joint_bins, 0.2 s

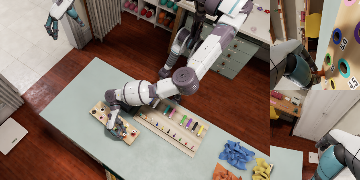R joints 95 46 -49 97 57 -104 47, 750 -291 586, 0 0 -100, 98 -20 -1, 119, tips 21 -13 152, 30 130 154, 6 130 155. L joints 86 9 -113 60 31 -91 60, 831 137 67, -8 80 -60, -99 -13 -5, 2, tips 22 -43 153, 24 -75 155, 9 -55 83. Torso joints 550. Base. Camera 1027 415 1242, -35 -33 -87, -70 72 1

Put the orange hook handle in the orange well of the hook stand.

128 128 128 128 128 128 128 255 128 128 128 128 128 128 128 128 128 128 128 128 128 128 128 128 7 128 130 128 128 125 128 128 128 127 128 128 128 128
